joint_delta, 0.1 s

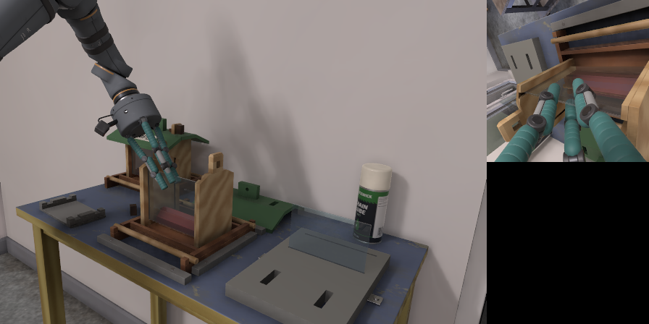R joints 24 -69 44 96 -62 75 -3, 565 49 131, 26 -58 -77, -73 41 -55, 22. Torso joints 846. Base. Camera 295 -697 385, 51 82 -26, 86 -51 5

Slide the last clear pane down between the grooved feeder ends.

R499501498500500502498501 B500500500
